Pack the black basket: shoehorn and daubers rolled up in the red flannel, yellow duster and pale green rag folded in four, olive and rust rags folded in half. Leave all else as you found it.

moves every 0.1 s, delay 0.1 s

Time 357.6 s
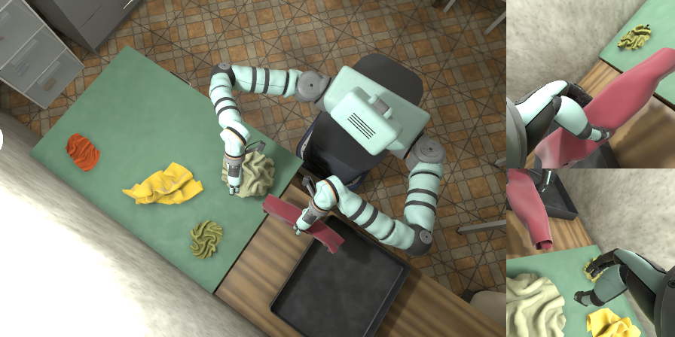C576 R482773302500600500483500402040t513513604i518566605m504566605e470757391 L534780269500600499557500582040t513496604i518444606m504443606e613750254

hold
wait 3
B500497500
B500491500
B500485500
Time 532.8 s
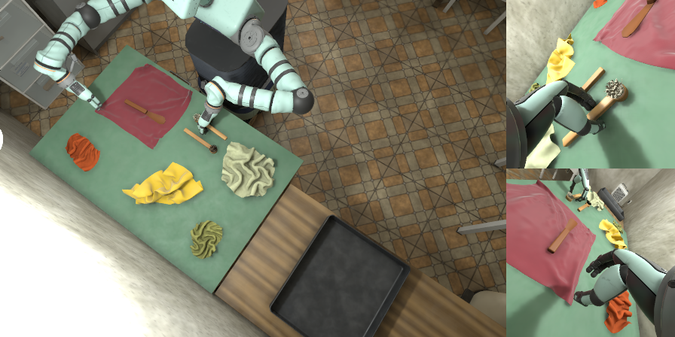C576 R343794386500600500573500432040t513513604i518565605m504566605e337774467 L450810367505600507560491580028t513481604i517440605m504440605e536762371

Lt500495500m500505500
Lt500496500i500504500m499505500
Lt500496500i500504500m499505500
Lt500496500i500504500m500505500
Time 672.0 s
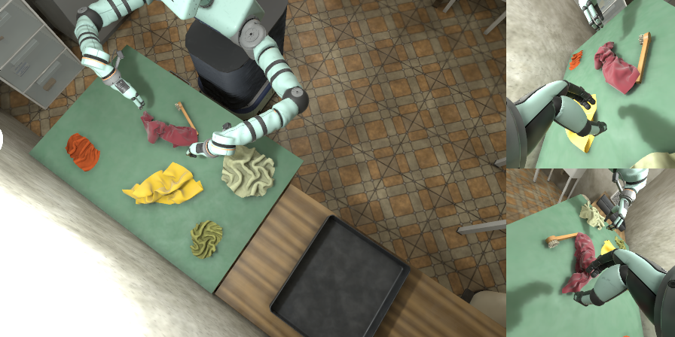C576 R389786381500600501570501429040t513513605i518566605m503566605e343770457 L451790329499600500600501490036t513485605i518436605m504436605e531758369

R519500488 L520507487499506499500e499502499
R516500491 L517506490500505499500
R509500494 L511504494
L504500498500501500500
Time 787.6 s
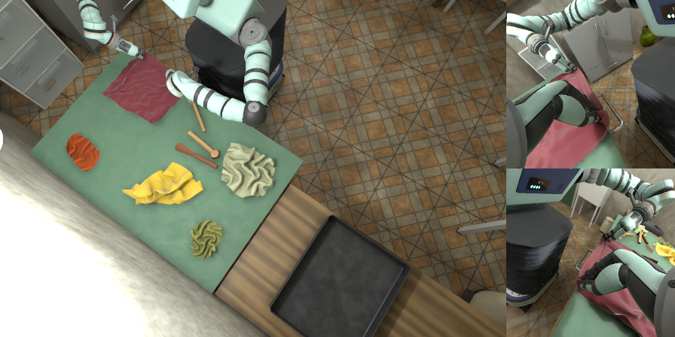C576 R379809447519594527582500443000t513532605i518543606m504539606e329777515 L420809418518594528582501443000t509467605i518461605m504456606e496765361

L502500501500500499500
L502500501
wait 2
Ri497475487m501488493 Li497520488
Rt503523489i498485493m500497496 Lt506476488i499511494m500507495
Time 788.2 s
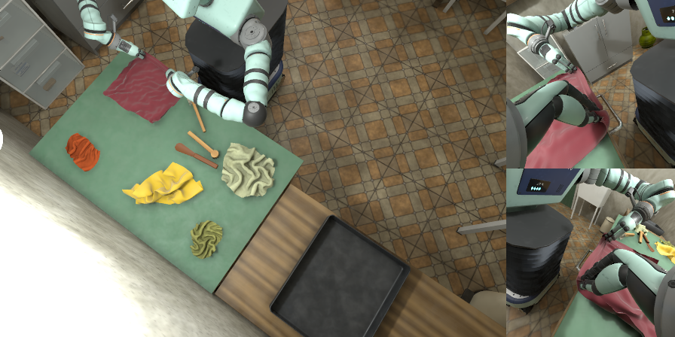C576 R379809447520594527582499442000t513533605i518543606m504539606e329777515 L420809418519594528582500443000t509467605i518461605m504456606e496765361

Rt500498498i499505499m500513500 Lt504499498i500490501m499492499
Rt499481500i500521500m500522501 Lt504515500i500480501m499484500
Rt499477500i500521499m500525500 Lt504519501i501480501m500486500
Ri500519499 Lt502518501i501483500m500487500
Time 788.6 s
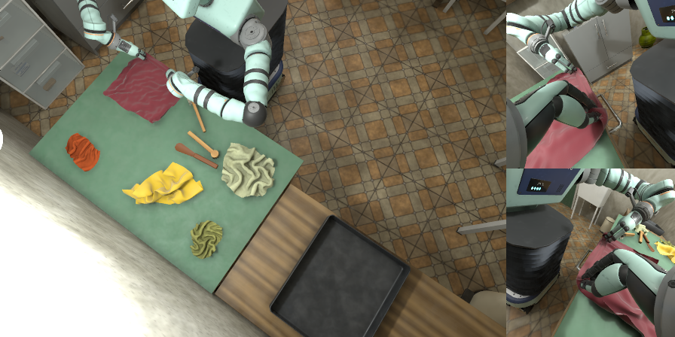C576 R379809447520594528582500442016t513526604i518554606m503554606e329777516 L420809418519594528582500443013t512472604i517448605m503445605e496765361

Rt500492500i500508499m500508499 Lt500508500i500492500m500494500
Ri500502500m500502500 Li500497500
hold
R501498501i500499500
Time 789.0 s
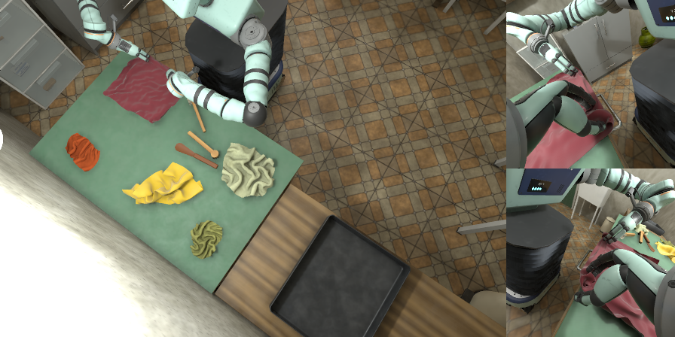C576 R379809447520594528582500442041t512513604i518566605m503566605e329777516 L420809418519594528582500443035t513484604i518437606m503437605e496765361

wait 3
R501497503 L503497501
R501495505499500501500 L505495502499500501500
R501493505498500502500 L505493502498500502500
R501492503497500502500 L504491502497500502500
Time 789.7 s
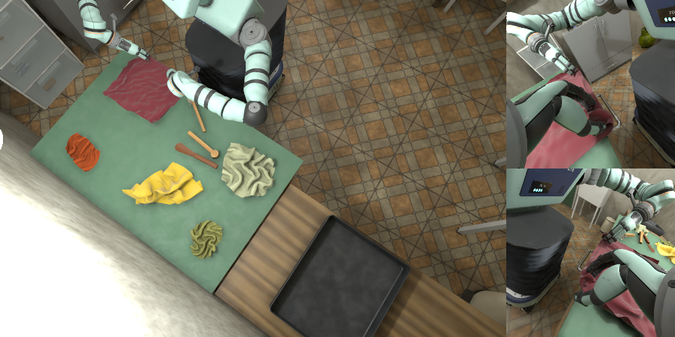C576 R379808448519594527582500442040t512513604i518565605m503566605e329775518 L422808418518595527582500443035t513484604i518437606m503437605e498764361

R501491502497500502500 L502491501497500502500
R501491501497500503500 L501491501497500502500
R501491501496500503500 L502491501496500502500
R501491502496500502500 L502492501496500502500e501491501
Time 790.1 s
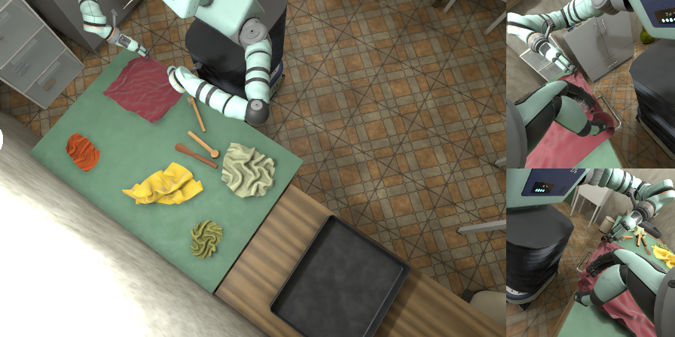C576 R379804449515596522582500442040t512513604i518565605m503566605e329772519 L422804418515596522582500443035t513484604i518437606m503437605e499760361

R501494502 L501494501
L501497501
hold
hold
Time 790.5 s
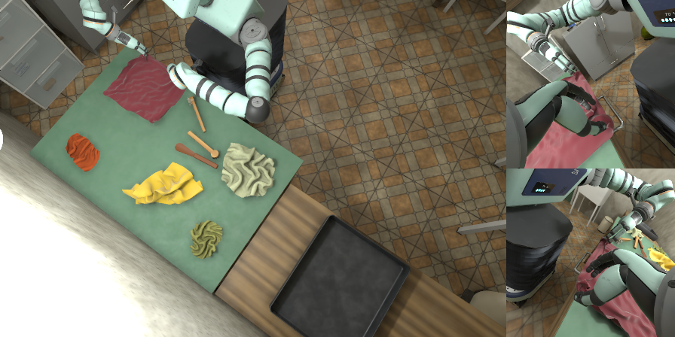C576 R379803449514597520582500442040t512513604i518565605m503566605e330771520 L422803418514597520582499443035t513484604i518437606m503437605e499758361

hold
hold
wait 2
R498491499498500502500 L502489495496496503500
R494484497495500504500 L504480488493491505500
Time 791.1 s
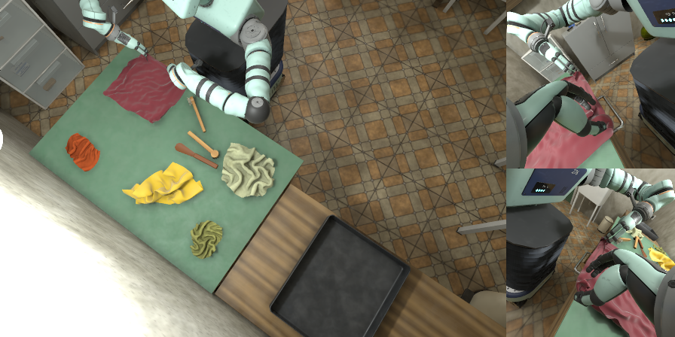C576 R378802448513597518582500442040t512513604i518565605m503566605e330770520 L422801417512598518584500445035t513484604i518437606m503437605e500757362

R492482496494500504500 L506477484491488505500
R490483494494500504500 L507479481491487505500
R490487493496500503500 L506484479494486503500
R491491493497500502500 L506490478497484501500
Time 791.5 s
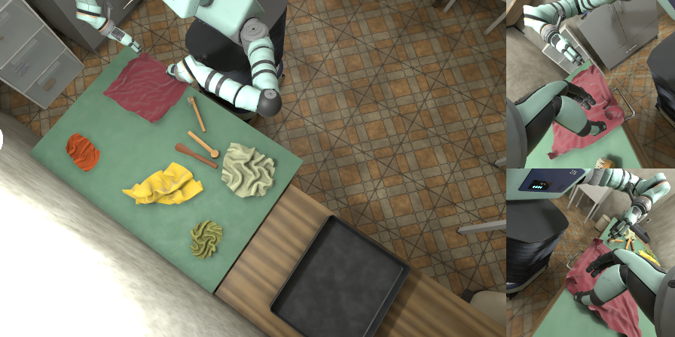C576 R374795446508599511582500442040t512513604i518565605m503566605e330768520 L424793409503600508593500463035t513484604i518437606m503437605e510750364

R491494493497500502500 L507494477497484500500
R492494493497500503500 L508495476497484500500
R491494492497500503500 L508495475498483500500
R490494492497500502500 L508495474498483500500
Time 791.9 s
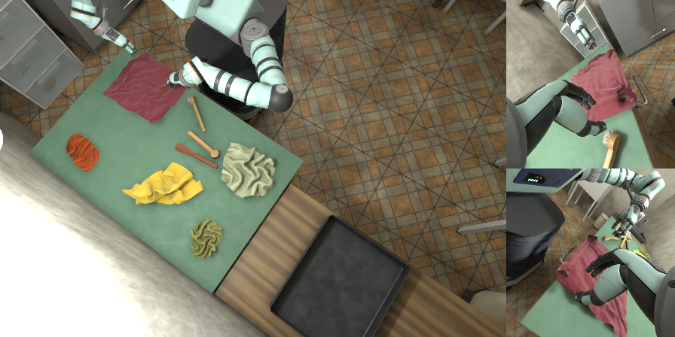C576 R369793442504600506582500443040t512513604i518565605m503566605e329768518 L427791398501600505599499487035t513484604i518437606m503437605e519748367

R490495491497500502500 L508495475497484500500
R490495491497500502500 L508495475497484500500
R490495491497500502500 L508496474497483500500
R490495491497500502500 L507496475498483501500
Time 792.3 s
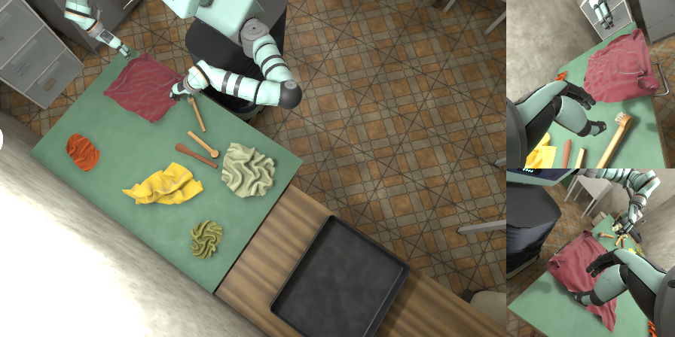C576 R364791437502600502582499443040t512513604i518565605m503566605e329770515 L430790386500600502599499513035t513484604i518437606m503437605e525747369

R490496491498500502500 L508497474498483500500
R490497491 L508499472499483499500
R491497491 L508500470499484499500
R491497491 L509501469500484499500
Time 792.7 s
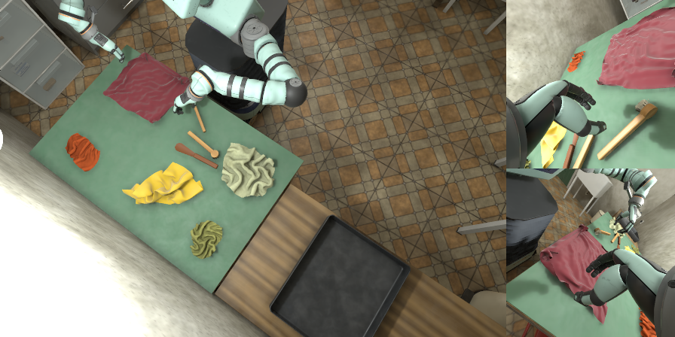C576 R360790433501600500582500443040t512513604i518565605m503566605e328771511 L433790373501600501593499538035t513484604i518437606m503437605e529747371

R491498491 L509502469500483499500
R491499490 L509502469500483499500
R491498490 L508502468500483499500
R492498490 L508502468500483499500e498499499
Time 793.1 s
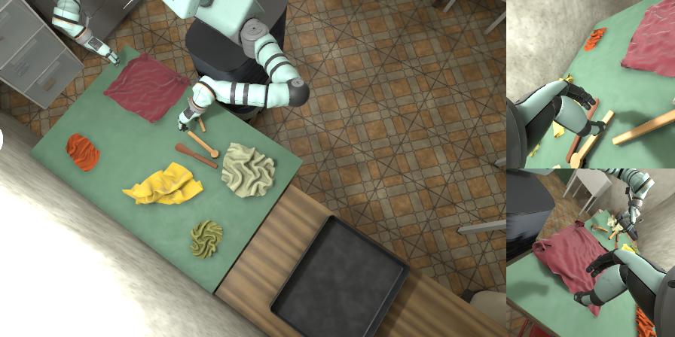C576 R355790428501600500582500443040t512513604i518565605m503566605e328772506 L437791359502600502580497560035t513484604i518437606m503437605e530748371

R491499491 L509502469500484499500
R491499491 L509501469500484500500
R492498492 L508501469500483499500
R493498492 L508503470500483499500
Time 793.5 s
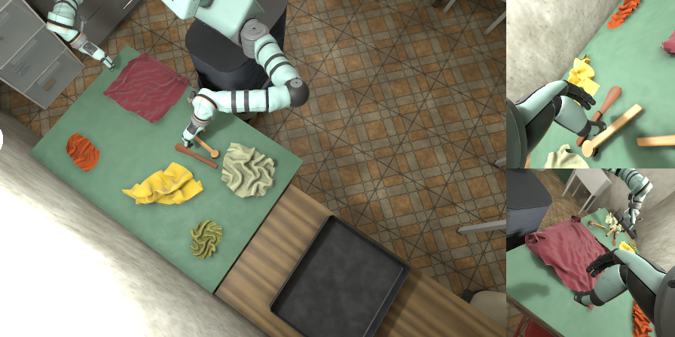C576 R351790424501600500582500443040t512513604i518565605m503566605e328773502 L441793344502600504562495578035t513484604i518437606m503437605e529748371

R492498491 L507505474499485499500
R492498490 L506507480499489499500
R492499489 L503511489500494500500
R492498490 L501514496
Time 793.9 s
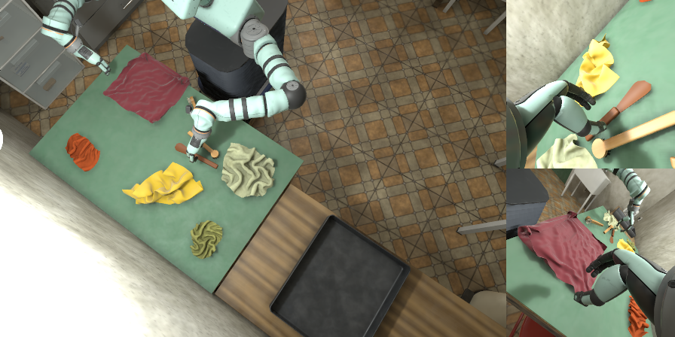C576 R347790419501600501582500443040t512513604i518565605m503566605e328774497 L443797335502600505548495588035t513484604i518437606m503437605e527749370

R496498494 L501509500
L501502501499500500500
hold
hold
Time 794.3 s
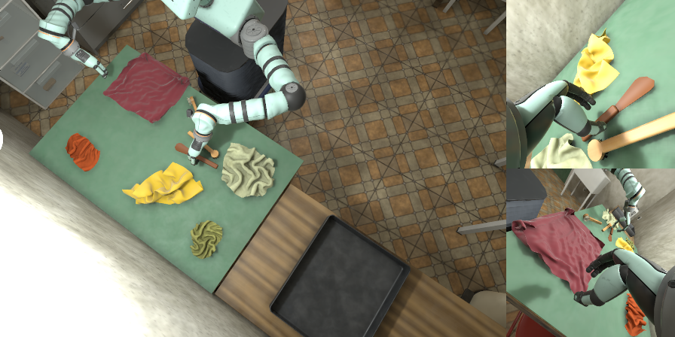C576 R346790417500600500582500443040t512513604i518565605m503566605e328774495 L443800335502600504547495588035t513484604i518437606m503437605e527750369

L500506501
L500514501
L500516501499500500500
L500515501499500501500
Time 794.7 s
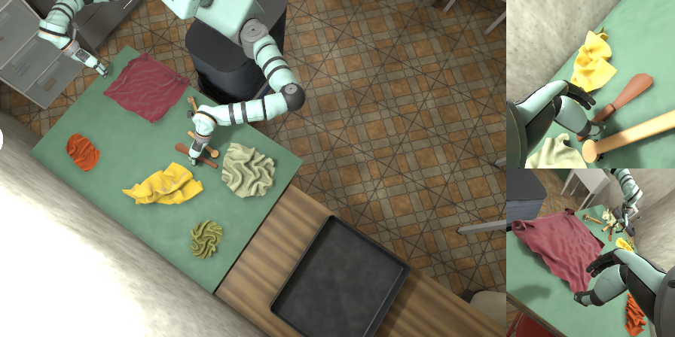C576 R346790417500600500582500443040t512513604i518565605m503566605e328774495 L443805335502600504547496588035t513484604i518437606m503437605e527752369

L500513501
L500509501
L501504501499500500500
L501500501
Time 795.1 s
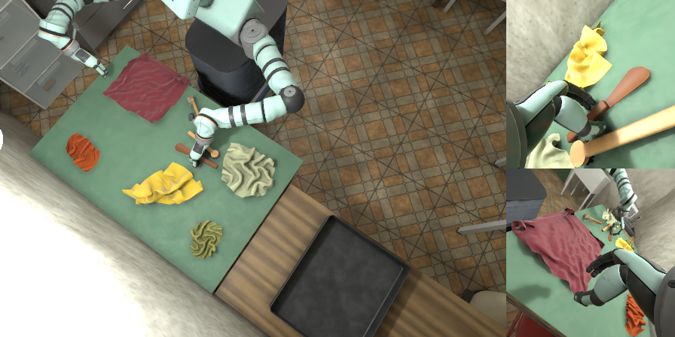C576 R346790417500600500582500443040t512513604i518565605m503566605e328774495 L443810335502600503548497588035t513484604i518437606m503437605e527754368

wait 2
Lt500494500i500506500m500505500
hold
Li500506500m500506500
Lt500496500i500506500m500506500
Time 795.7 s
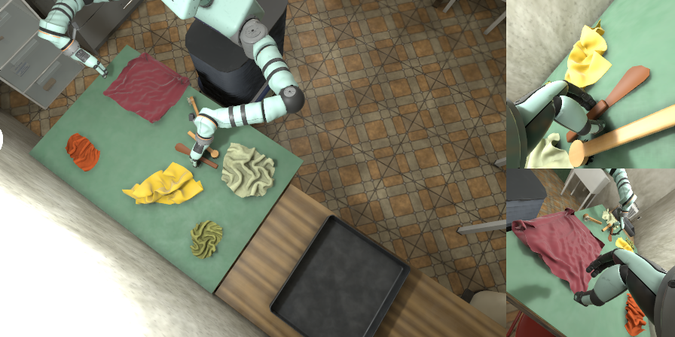C576 R346790417500600500582500443040t512513604i518565605m503566605e328774495 L443810335502600503547497588026t513480604i518442606m503441606e527754368

Lt500496500i500506500m500506500
Lt500496500i500506500m500506500
Lt500496500i500507500m500506500
Lt500501500i500503500m500501500
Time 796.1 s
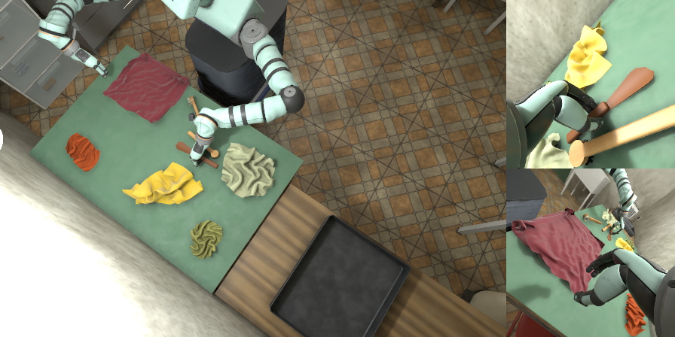C576 R346790417500600500582500443040t512513604i518565605m503566605e328774495 L443810335502600503547497588016t513476605i518448606m503447606e527754368

Lt501492498i500505498m500502499
Lt501484495i499509496m500504497
Lt502478492i499512494m500506496
Lt502480493
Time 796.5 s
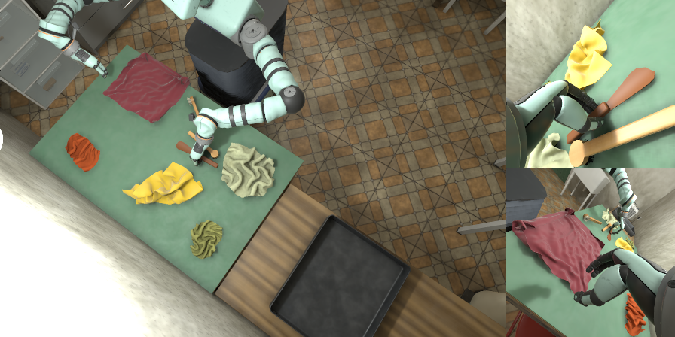C576 R346790417500600500582500443040t512513604i518565605m503566605e328774495 L443810335502600503547497588013t513475604i517450605m503449605e527754368

Lt502480493i500514495m501507498
Lm501507498
hold
hold
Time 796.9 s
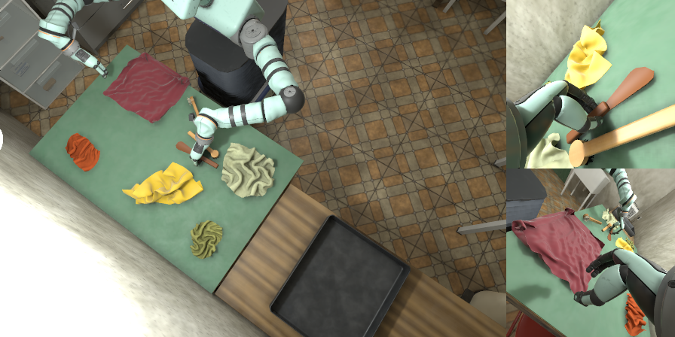C576 R346790417500600500582500443040t512513604i518565605m503566605e328774495 L443810335502600503547497588013t513475604i519450605m504449605e527754368

hold
hold
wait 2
L500487501
L498477504
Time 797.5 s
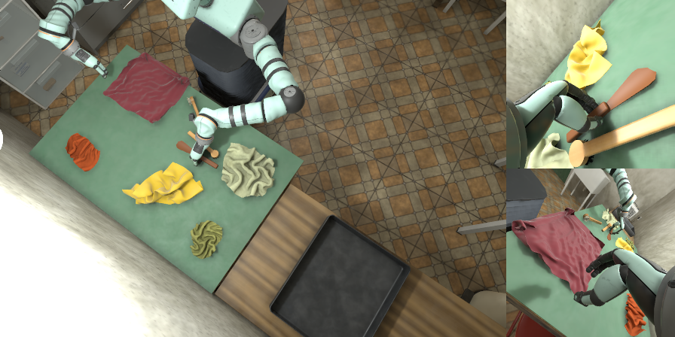C576 R346790417500600500582500443040t512513604i518565605m503566605e328774495 L443809335502600503547497588013t513475604i519450606m504449605e527753368

L493473511
L487475519e488490498
R500499501 L482485528e483491496
L477494534500501500500e476493494
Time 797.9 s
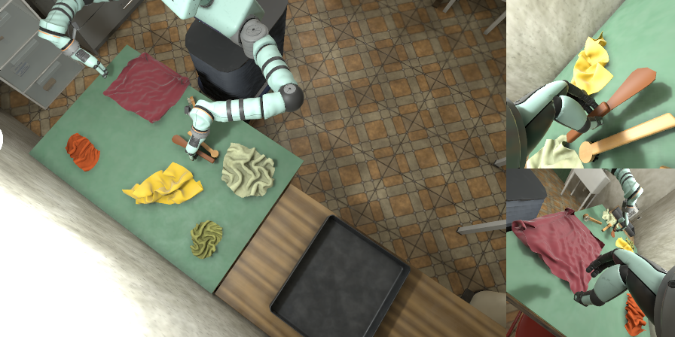C576 R346790417500600500582500443040t512513604i518565605m503566605e328774495 L439799341501600502547497588013t513475604i519450606m504449605e523749368

L476497536
L476497537
L476498537
L476498536501501500500
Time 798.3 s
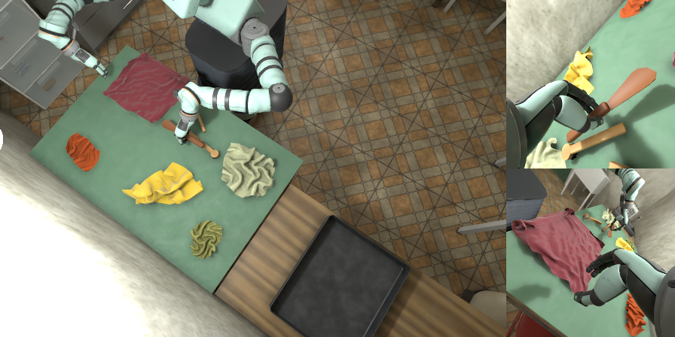C576 R346790417500600500582500443040t512513604i518565605m503566605e328774495 L428798356502600502548497588013t513475604i519450606m504449605e511746366

L476498536
L477498537t503480493
L477497537500501500500
L476497536
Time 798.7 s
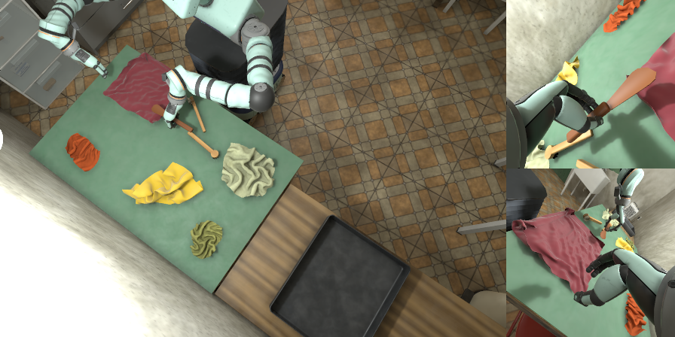C576 R346790417500600500582500443040t512513604i518565605m503566605e328774495 L417798372502600503549497587013t513475604i519450606m504449605e496742366

L476498536
L476498536
L476499535
L475500534
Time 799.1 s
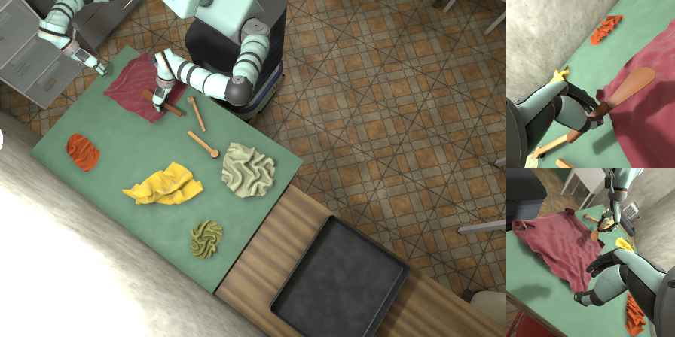C576 R346790417500600500582500443040t512513604i518565605m503566605e328774495 L406798388502600502549497587013t513475604i519450606m504449605e478737371

L475501532
L477501529
L479502525
L482504522
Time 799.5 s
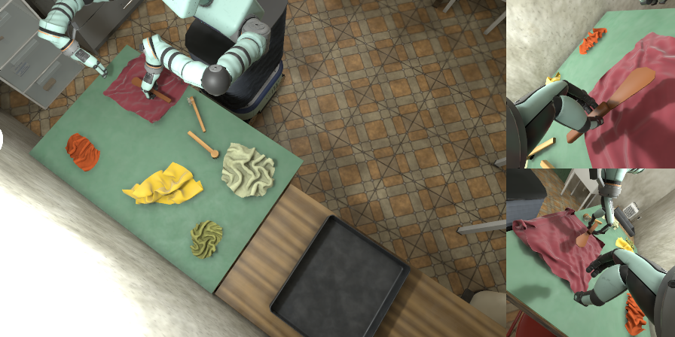C576 R346790417500600500582500443040t512513604i518565605m503566605e328774495 L394799401502600502549497587013t513475604i519450606m504449605e463735379

L488508516
L493512510500501501500
L498513505
L501511502
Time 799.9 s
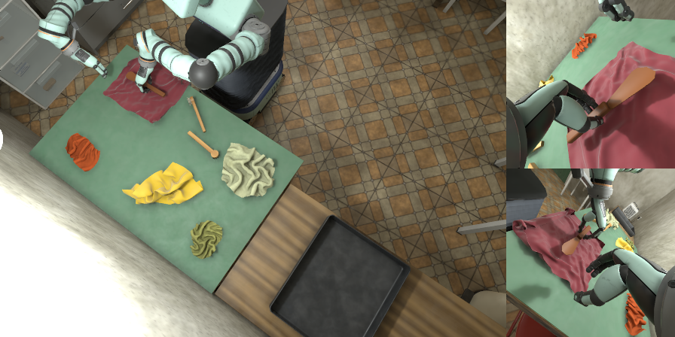C576 R346790417500600500582500443040t512513604i518565605m503566605e328774495 L389804407502600502550497587013t513475604i519450606m504449605e456738382

L502505500
L501500500
hold
hold
L502501500500499500500
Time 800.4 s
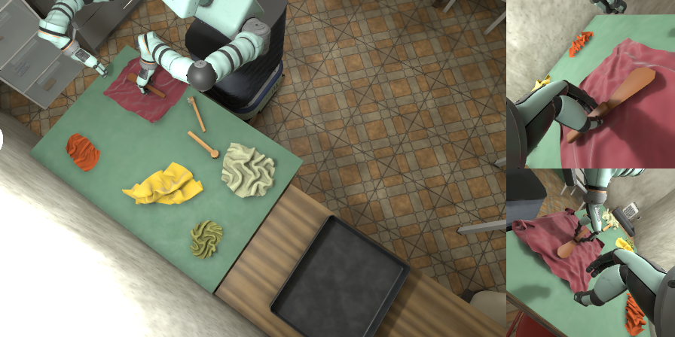C576 R346790417500600500582500443040t512513604i518565605m503566605e328774495 L389807408502600502550497587013t513475604i519450606m504449605e456739382

L502504499500497500500
L502505499500497500500
L502504500500497500500t504480493
hold
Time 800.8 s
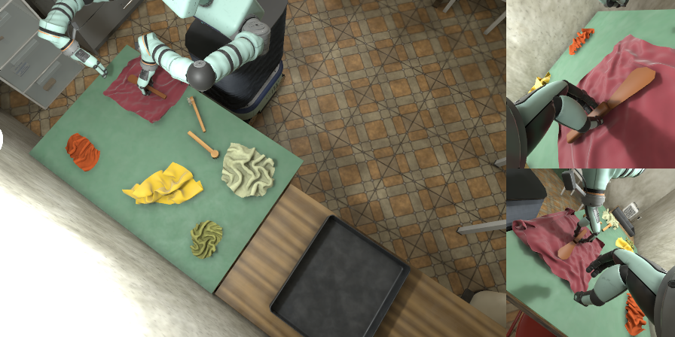C576 R346790417500600500582500443040t512513604i518565605m503566605e328774495 L389809407502600503547497588013t513475604i519450606m504449605e455739383

L501499500
hold
hold
hold
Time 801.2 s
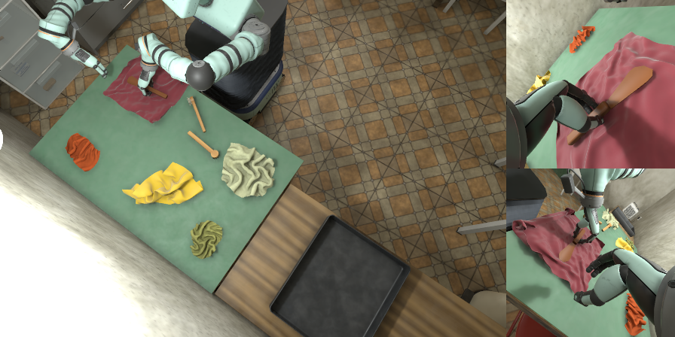C576 R346790417500600500582500443040t512513604i518565605m503566605e328774495 L389809407502600503546497589013t514475604i519450606m504450605e455739383

Lt501484495i498511496m500505498
Lt500495499i499504499m500502500
Lt500501500i500499500m500499500
Lt500501500i501499500m500499500
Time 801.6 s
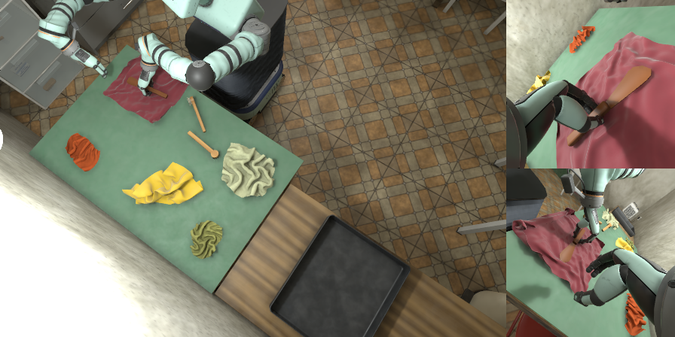C576 R346790417500600500582500443040t512513604i518565605m503566605e328774495 L389809407502600503546497589014t514476605i518449606m504449606e455739383

Lt500501500i501498500m500498500
Lt500502500i500498500m500497500
Lt500505500i500493500m500493500
Lt499509500i500490500m500490500
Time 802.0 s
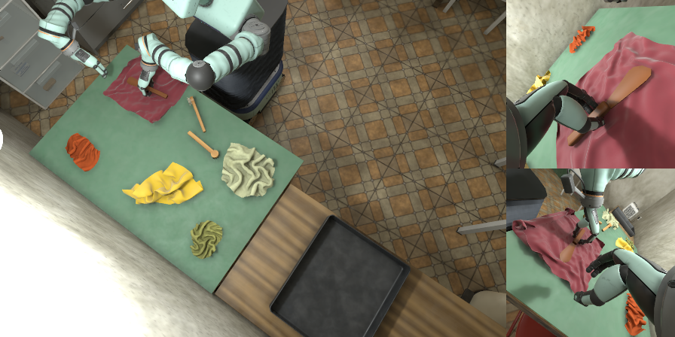C576 R346790417500600500582500443040t512513604i518565605m503566605e328774495 L389809407502600503546497589019t514478605i519447606m504446606e455739383

Lt499506500i499491500
Lt499503500
Lt499500500
hold
